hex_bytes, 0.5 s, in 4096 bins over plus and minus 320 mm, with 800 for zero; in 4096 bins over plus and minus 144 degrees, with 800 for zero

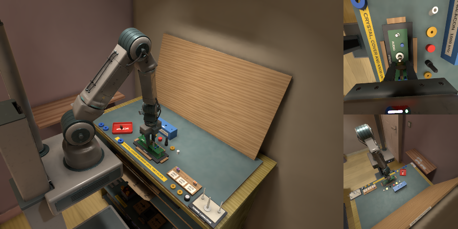R -60 812 939, 1 100 0, 72 -1 70, 25. Base. Camera 1700, 4 56 83, 100 -7 0

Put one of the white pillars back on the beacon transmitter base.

8008007CF800800800A72800800800
